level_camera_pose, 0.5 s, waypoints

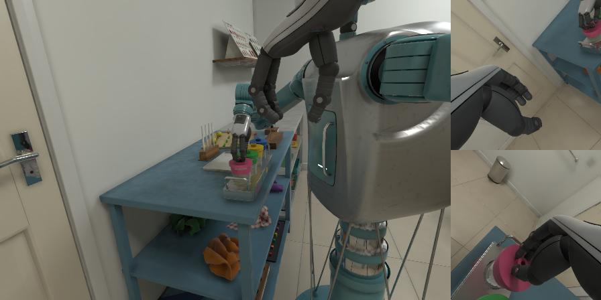R 37 245 743, -4 100 0, -37 -2 -93, 15, tips 15 26 124, 22 52 124, 3 60 126. L 87 47 318, 0 100 0, 86 0 -51, 34, tips 15 -22 124, 21 -71 125, 5 -72 126. Base. Camera 378, -2 28 96, 100 7 0
R509561436496600500463498407015t500500500i500500500m500500500 L522512329500600500586500449034t500500500i500500500m500500500 B500500500

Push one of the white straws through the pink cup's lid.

R509552436496600500463498407035t500496500i499519501m501512499 L522512329500600500586500448035t500501500i500500501m500501499
